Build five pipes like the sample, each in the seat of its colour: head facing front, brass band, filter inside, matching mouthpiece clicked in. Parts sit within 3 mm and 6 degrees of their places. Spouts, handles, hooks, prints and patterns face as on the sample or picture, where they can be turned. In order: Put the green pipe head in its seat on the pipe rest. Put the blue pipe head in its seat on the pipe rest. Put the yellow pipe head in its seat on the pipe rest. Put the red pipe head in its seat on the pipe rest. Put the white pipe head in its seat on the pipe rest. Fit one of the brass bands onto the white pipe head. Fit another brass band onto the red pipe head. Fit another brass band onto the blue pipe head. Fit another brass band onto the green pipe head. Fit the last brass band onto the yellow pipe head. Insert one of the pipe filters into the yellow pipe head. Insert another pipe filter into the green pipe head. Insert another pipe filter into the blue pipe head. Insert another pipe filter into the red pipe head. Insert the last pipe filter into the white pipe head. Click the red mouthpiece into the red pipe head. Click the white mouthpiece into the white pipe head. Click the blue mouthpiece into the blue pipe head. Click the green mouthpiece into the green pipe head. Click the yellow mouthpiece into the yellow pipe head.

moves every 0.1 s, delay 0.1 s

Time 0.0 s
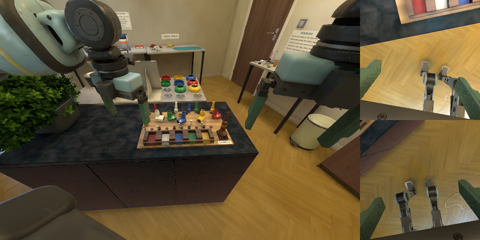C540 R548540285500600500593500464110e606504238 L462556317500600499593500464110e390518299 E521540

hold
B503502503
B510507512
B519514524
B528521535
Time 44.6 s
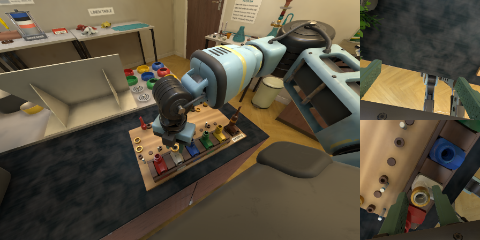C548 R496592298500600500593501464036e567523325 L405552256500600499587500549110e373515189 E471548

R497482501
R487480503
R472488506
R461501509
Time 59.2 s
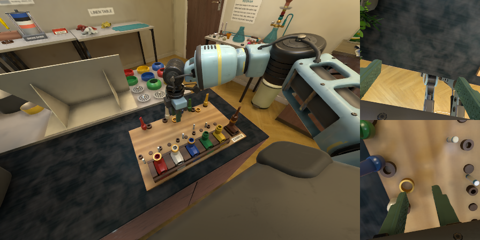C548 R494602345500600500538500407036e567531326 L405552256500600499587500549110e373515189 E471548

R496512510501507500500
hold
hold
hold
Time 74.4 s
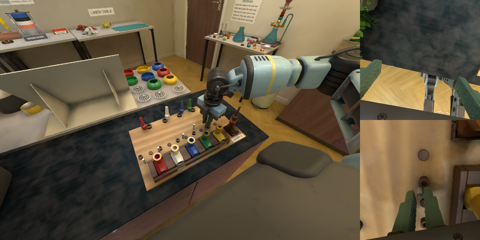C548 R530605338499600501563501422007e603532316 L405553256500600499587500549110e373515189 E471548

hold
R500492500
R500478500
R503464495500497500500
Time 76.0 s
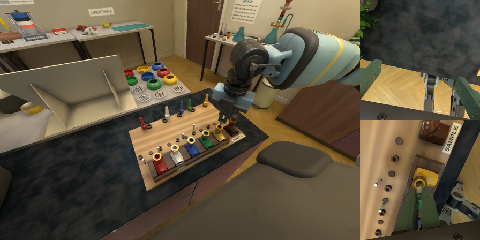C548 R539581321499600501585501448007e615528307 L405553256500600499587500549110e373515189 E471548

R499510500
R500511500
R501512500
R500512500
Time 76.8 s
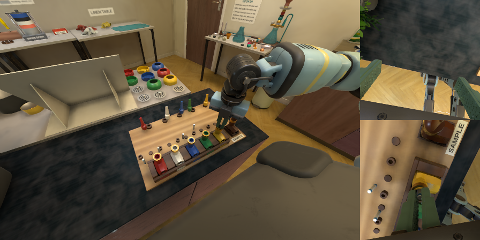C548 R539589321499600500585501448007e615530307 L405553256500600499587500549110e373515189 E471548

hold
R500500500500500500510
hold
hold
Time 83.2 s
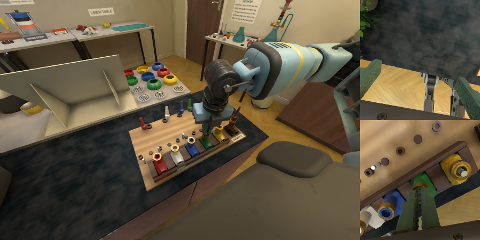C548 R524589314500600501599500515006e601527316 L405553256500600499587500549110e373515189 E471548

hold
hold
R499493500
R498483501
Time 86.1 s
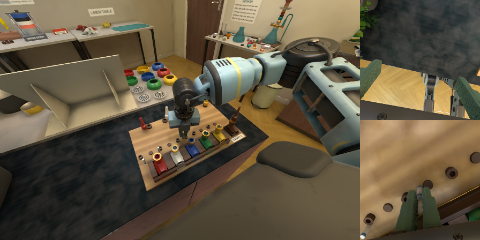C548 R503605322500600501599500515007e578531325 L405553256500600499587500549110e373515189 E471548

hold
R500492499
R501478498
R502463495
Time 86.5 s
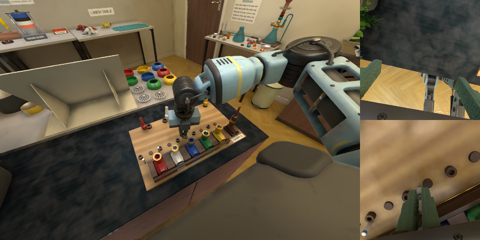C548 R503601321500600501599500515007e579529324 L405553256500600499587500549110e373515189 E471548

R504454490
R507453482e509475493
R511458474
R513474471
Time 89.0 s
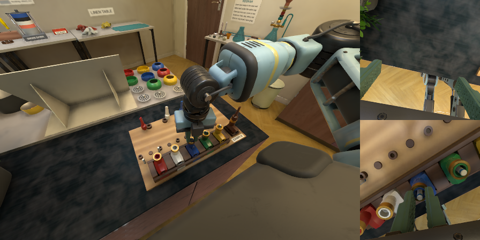C548 R510589306500600501599500515017e585522322 L405553256500600499587500549110e373515189 E471548

R500498500
R497487500
R491477501
R474482500
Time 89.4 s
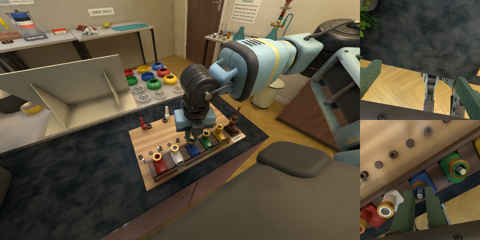C548 R509586306500600501599500515017e583520322 L405553256500600499587500549110e373515189 E471548

R458494499
R452507499e450498506
R453517499e451504504
R458527499e454510502
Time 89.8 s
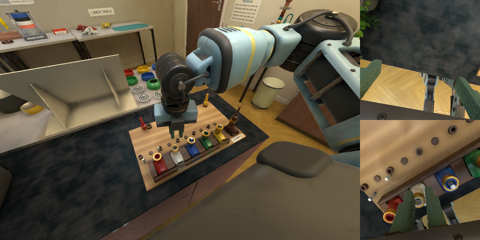C548 R492584305500600501599500515017e563519324 L405552256500600499587500549110e373515189 E471548

R465534499
R477534500
R489528500
R497515500
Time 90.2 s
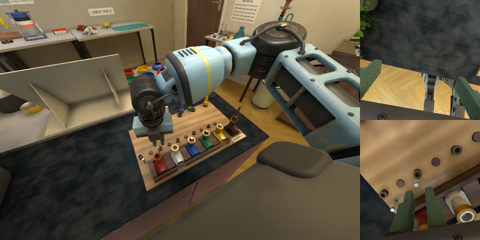C548 R479596305500600500599500515017e552524324 L405552256500600499587500549110e373515189 E471548

R500505500
hold
hold
R500504501
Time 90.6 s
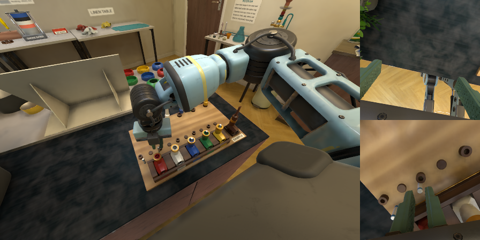C548 R479600305500600501599500515017e551527325 L405552256500600499587500549110e373515189 E471548

R500507501
R500510501
R500510500
R500506500
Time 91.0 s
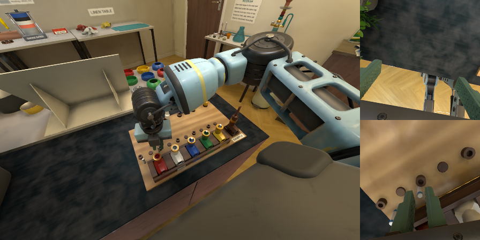C548 R479604305500600501599500515017e550529325 L405552256500600499587500549110e373515189 E471548

R500502500
hold
hold
R500500500499500500491
hold
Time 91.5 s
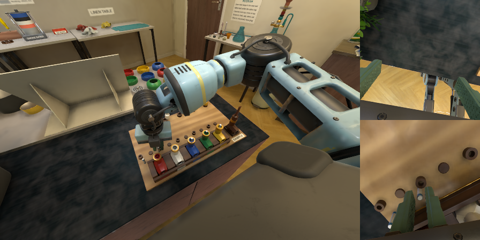C548 R479604305500600500599500515012e551529325 L405552256500600499587500549110e373515189 E471548

hold
R500500500500500500497
hold
hold
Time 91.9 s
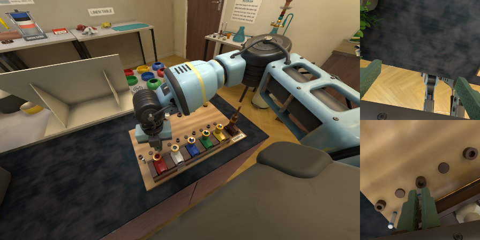C548 R479604305500600500599500515006e551529325 L405552256500600499587500549110e373515189 E471548

R500492499
R500478499
R500464496e503479498
R501455492e504474496
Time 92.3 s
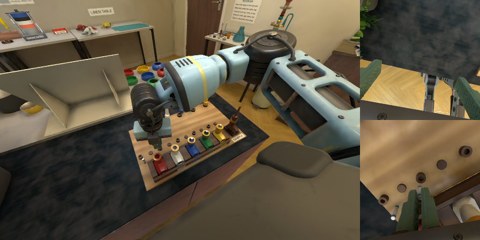C548 R479598305500600500599500515006e551527325 L405552256501600499587500549110e373515189 E471548

R502454485e503474495
R504458475e501475494
R505473471e497480494
R505495473e494493497
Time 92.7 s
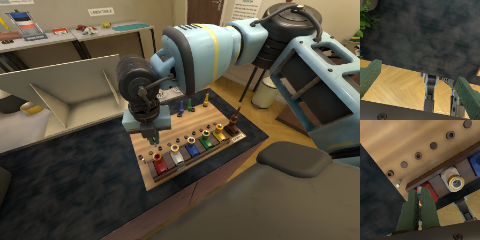C548 R480579295500600500599500515006e552515322 L405552256501600499587500549110e373515189 E471548

R503506481
R501505492
hold
R500500500
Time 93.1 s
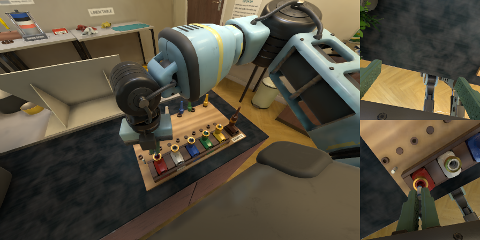C548 R481581290500600500599500515006e551515322 L405553256500600499587500549110e373515189 E471548

hold
R500502500
R501505500
R502508500
R501511500
R500513500
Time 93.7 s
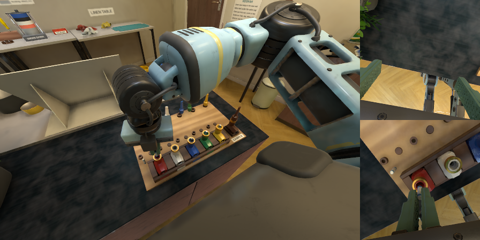C548 R481583290500600500599500515006e551517323 L405553256500600499587500549110e373515189 E471548

R500513500
R500511500
R500508500
R500505500
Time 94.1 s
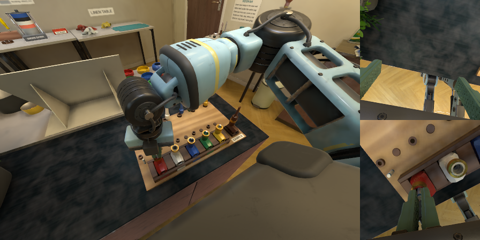C548 R481589290500600500599500515006e550520323 L405553256500600499587500549110e373515189 E471548

hold
hold
R500500500500500500511
hold
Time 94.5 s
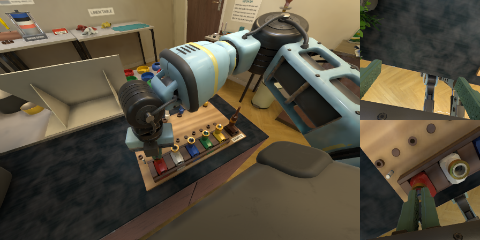C548 R481589290500600500599500515007e550520323 L405553256500600499587500549110e373515189 E471548

hold
hold
R499498500500499500500
R496488501500497500500
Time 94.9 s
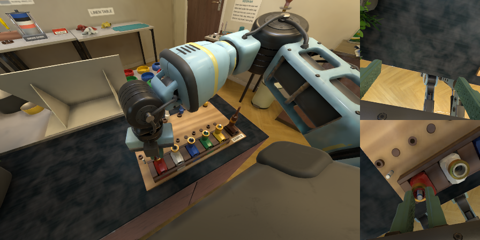C548 R481589290500600500599500515017e550520323 L405553256500600499587500549110e373515189 E471548

R489479502500493500500
R473486505500483500500e479494494
R462503507500475500500
R468523506501479500500
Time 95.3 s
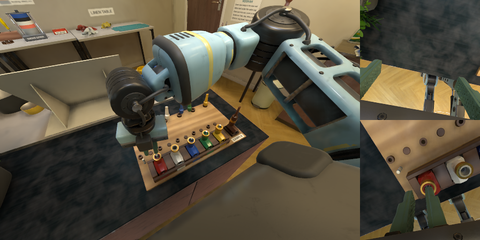C548 R473584292500600500594500533017e542518321 L405552256500600499587500549110e373515189 E471548

R481537503501488500500
R492538501500495500500
R498530500
R500517500500500501500
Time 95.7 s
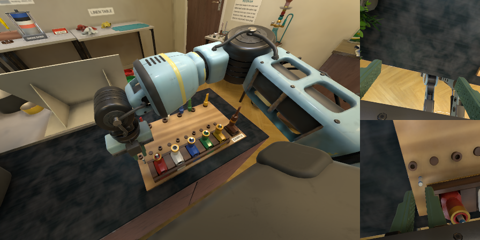C548 R466597293501600500587500549017e535528321 L405552256500600499587500549110e373515189 E471548

hold
hold
hold
R501503501
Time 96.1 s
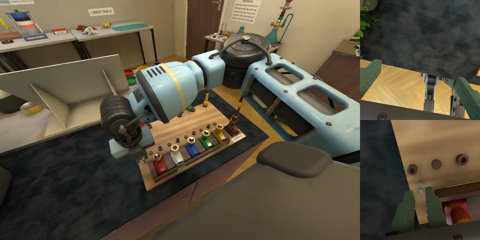C548 R466600293500600500588500548017e536528321 L405552256500600499587500549110e373515189 E471548

R502506501
R501506501
R500504500
R500506500
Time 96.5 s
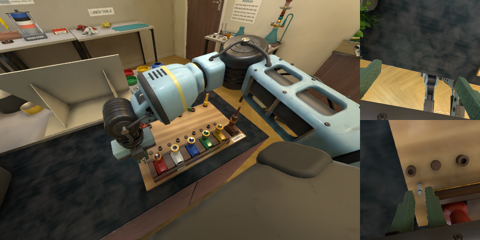C548 R466602293500600500588500548017e536530321 L405552256500600499587500549110e373515189 E471548

R500508500
R500506500
hold
hold
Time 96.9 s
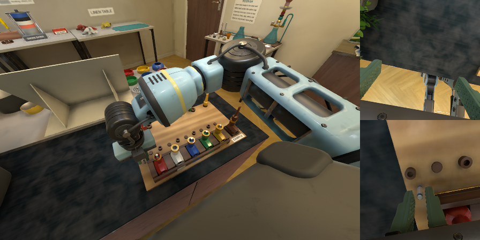C548 R466605293500600500588500548017e536531321 L405552256500600499587500549110e373515189 E471548

hold
R500500500500500500490
hold
hold
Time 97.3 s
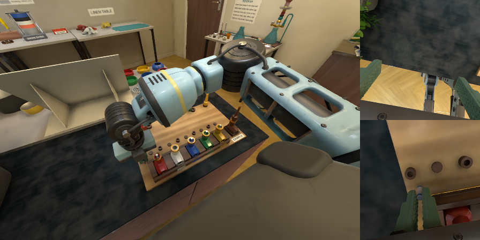C548 R466605293500600500588500548007e536531321 L405552256500600499587500549110e373515189 E471548

hold
R500492500
R500477500e503483499
R504463501
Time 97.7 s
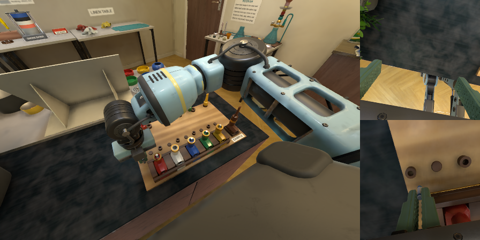C548 R466600293500600500588500548006e536528321 L405552256500600499587500549110e373515189 E471548

R510454502
R519453503
R530458505
R540472506
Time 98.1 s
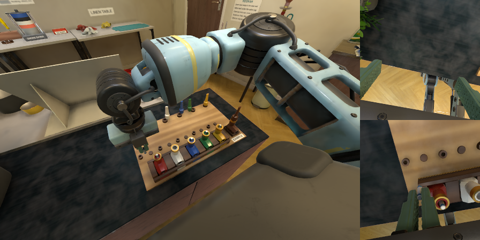C548 R474581295499600500587500548006e546518322 L405553256501600499587500549110e373515189 E471548

R547489507e548494505
R545503507e545498503
R537509506e537504502
R523508504
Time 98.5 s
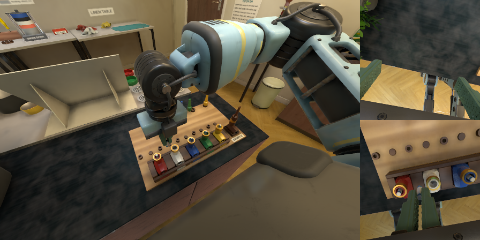C548 R493580297499600500588501548006e565517323 L405552256501600499587500549110e373515189 E471548

R510504501
hold
hold
hold
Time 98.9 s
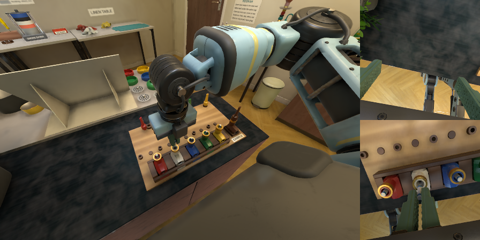C548 R496581298500600500588500548006e568518324 L405553256501600499587500549110e373515189 E471548

R500504501
R500508501
R500510501
R500511500
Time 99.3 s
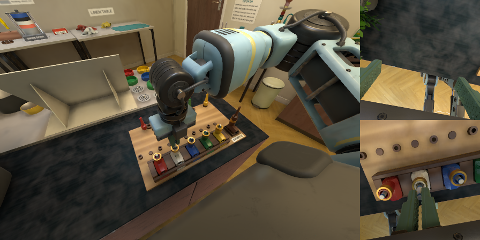C548 R496584298500600500588500548006e568519324 L405553256500600499587500549110e373515189 E471548

R500512499
R500512500
R500510500
R500506500
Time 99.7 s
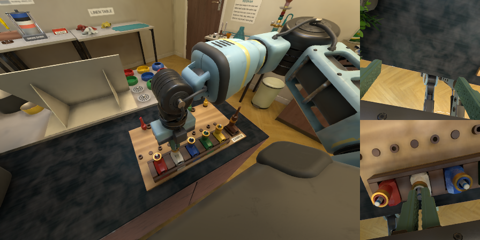C548 R496589298500600500588500548006e567522325 L405552256500600499587500549110e373515189 E471548

R500503500
hold
hold
R500500500500500500511
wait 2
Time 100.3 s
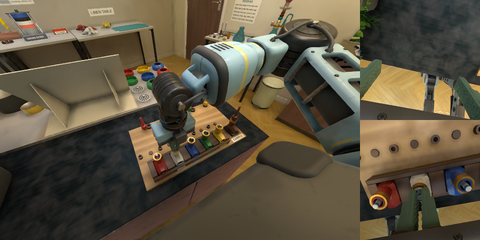C548 R496589298500600500588500548014e567523325 L405553256500600499587500549110e373515189 E471548

hold
R498494502500501500500
R495482504500502500500
R487480513500507500500e492487497
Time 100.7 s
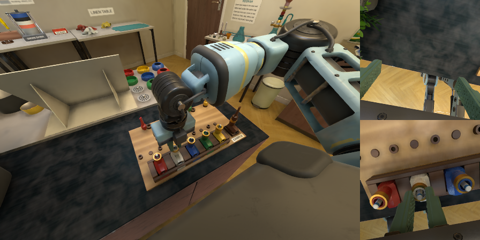C548 R495587299500600500588500547017e567521324 L405552256500600499587500549110e373515189 E471548

R474489525500515500500
R465499533500520500500
R463505534500521500500
R464507535501521500500
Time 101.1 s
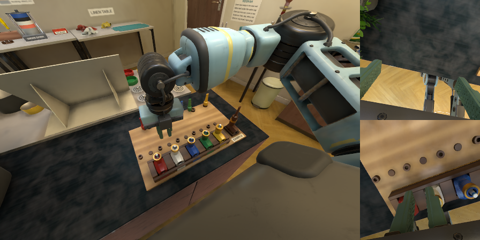C548 R483583310500600500597500526017e557520324 L405552256500600499587500549110e373515189 E471548

R464508535501521500500e466506497
R463508535501521500500e464506495
R463508535501521501500e464507494
R467507531501519501500
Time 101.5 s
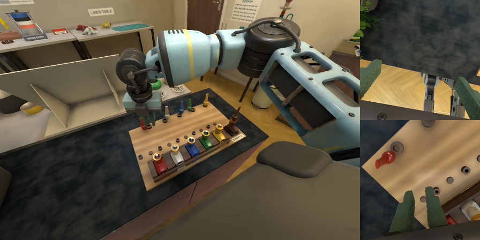C548 R467586325500600500600500495017e542523322 L405552256500600499587500549110e373515189 E471548

R474505525501516501500
R483504516500510500500
R493501507500504500500
hold
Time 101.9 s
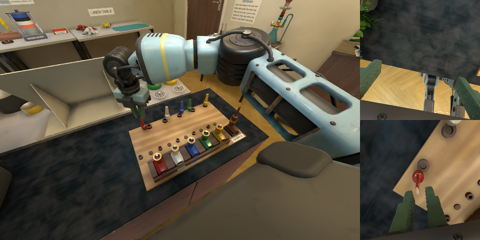C548 R458588334500600500597500476017e533526320 L405553256500600499587500549110e373515189 E471548

hold
hold
R500503501501504500500
R501507501501507500500
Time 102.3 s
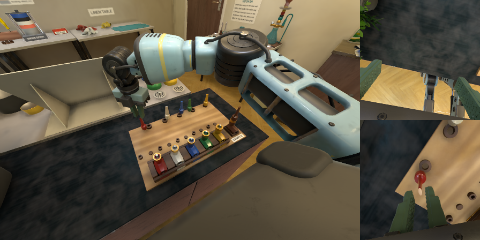C548 R457588334500600500597500474017e533526320 L405553256500600499587500549110e373515189 E471548

R501514500500505500500
R500521500
R500525500
R500524500
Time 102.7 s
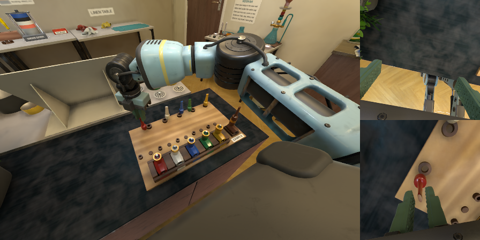C548 R457595334500600501595500468017e533530320 L405553256500600499587500549110e373515189 E471548

R500518500
R500513500
hold
R500502500
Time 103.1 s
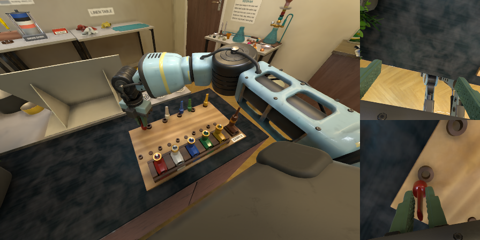C548 R458602334500600501595500469017e532533320 L405553256500600499587500549110e373515189 E471548

hold
hold
R500500500500500500482
hold
hold
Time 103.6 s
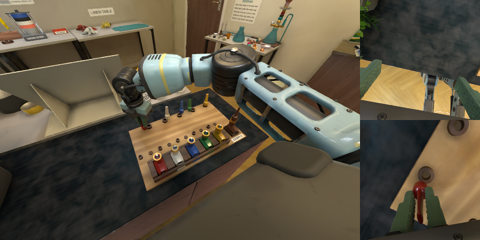C548 R457603334500600501595500469007e532534320 L405553256500600499587500549110e373515189 E471548

hold
R500492500
R500477500
R505468491500505500500
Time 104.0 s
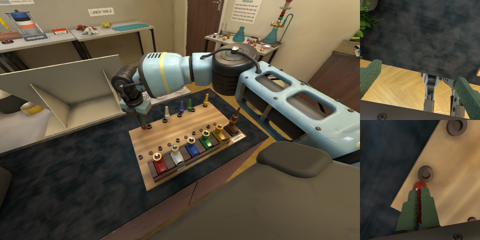C548 R458598334500600501595500469006e533531320 L405553256501600499587500549110e373515189 E471548

R514470474500513500500e519474503 Le500500500
R520473462500518500500
R523474457499520500500
R523476456499521500500
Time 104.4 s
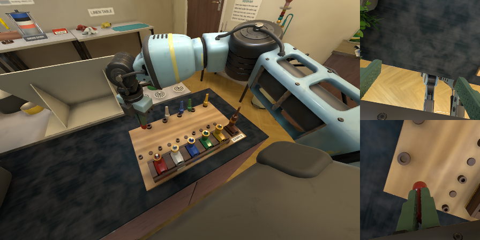C548 R465586320499600501585501447006e542521322 L405553256501600499587500549110e373515189 E471548

R523478456499522500500
R523480455499522500500e515476496
R523483454499522500500
R521488457500520500500
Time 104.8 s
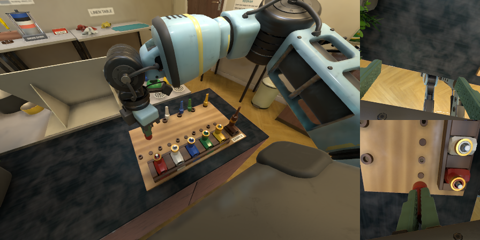C548 R475577300499600501563501422006e549511320 L405553256501600499587500549110e373515189 E471548

R518494466500516500500
R512499478499511499500
R505500490
R500500498499501500500
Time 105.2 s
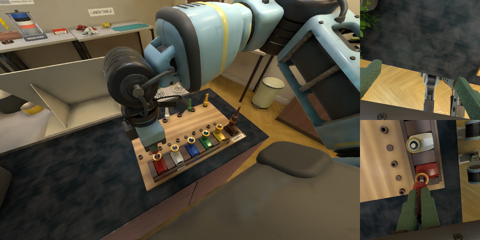C548 R481576290500600501549501413006e551507319 L405553256501600499587500549110e373515189 E471548

hold
R500500500
R501501500500500501500
R501503500499501502500
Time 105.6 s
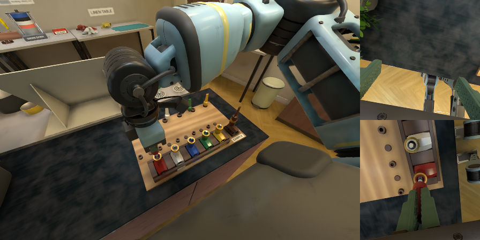C548 R481576290499600500549501413006e551508319 L405553256500600499587500549110e373515189 E471548

R501506500498501502500
R501509500
R500511500
R500514500e498503501
